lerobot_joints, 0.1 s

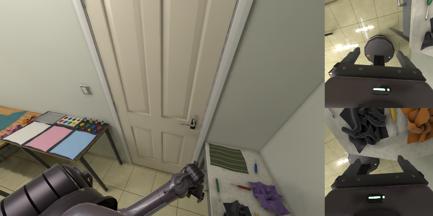R joints -19 -3 10 113 3 -94 -13, 346 -279 905, 0 0 -100, 0 -100 0, 110. L joints -4 3 -32 104 2 -99 30, 372 40 929, 0 0 -100, 0 -100 0, 110. Torso joints 900. Base. Head 32 36. Camera 127 44 1628, 69 43 -58, 52 -85 0
{"right_j1.pos": -19.2, "right_j2.pos": -3.2, "right_j3.pos": 9.5, "right_j4.pos": 113.1, "right_j5.pos": 2.6, "right_j6.pos": -93.7, "right_j7.pos": -12.6, "right_grip.pos": 100, "left_j1.pos": -4.0, "left_j2.pos": 3.0, "left_j3.pos": -32.2, "left_j4.pos": 104.1, "left_j5.pos": 2.4, "left_j6.pos": -99.2, "left_j7.pos": 29.9, "left_grip.pos": 100, "t1.pos": 900.1, "forward.pos": 0.0, "left.pos": 0.0, "turn_left.pos": 0.0, "pan.pos": 31.5, "tilt.pos": 35.5}

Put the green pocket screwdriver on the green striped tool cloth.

{"right_j1.pos": -19.0, "right_j2.pos": -3.1, "right_j3.pos": 9.5, "right_j4.pos": 112.9, "right_j5.pos": 2.6, "right_j6.pos": -93.7, "right_j7.pos": -12.6, "right_grip.pos": 100, "left_j1.pos": -3.9, "left_j2.pos": 2.9, "left_j3.pos": -32.1, "left_j4.pos": 104.0, "left_j5.pos": 2.4, "left_j6.pos": -99.2, "left_j7.pos": 29.8, "left_grip.pos": 100, "t1.pos": 900.1, "forward.pos": 19.7, "left.pos": 27.7, "turn_left.pos": -5.6, "pan.pos": 31.5, "tilt.pos": 35.5}
